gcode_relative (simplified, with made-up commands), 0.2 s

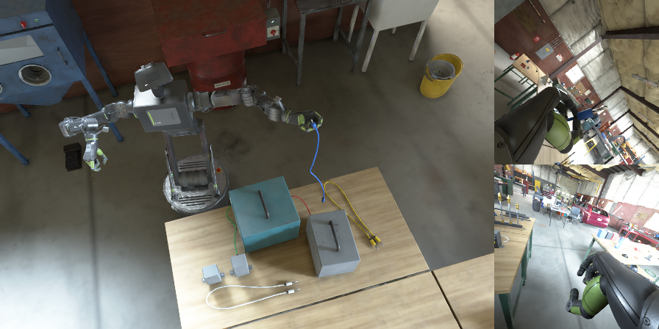R 398 -315 365, 35 25 -90, 91 -34 25, 16, tips 17 25 106, 17 68 107, 6 44 74, -10 40 66, -21 39 59. L 529 728 704, 95 29 13, 31 -94 -16, 0, tips 16 -37 106, 20 -54 108, 6 -45 62, -10 -43 55, -22 -42 51. Base. Camera 1454 443 2040, -51 -1 -86, 8 100 -6

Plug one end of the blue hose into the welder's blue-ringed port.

T1 G91 G1 X1.5 Y7.9 Z0.8 A-0.4 B0.1 C0.0 S15.8
T2 G91 G1 X2.3 Y11.1 Z-6.6 A-0.3 B0.0 C0.0 S0.5
T2 M100 (thumb) 0.2 -0.7 0.1
T2 M100 (index) 0.9 -0.1 0.1
M100 (base) 0.0 0.3 0.0
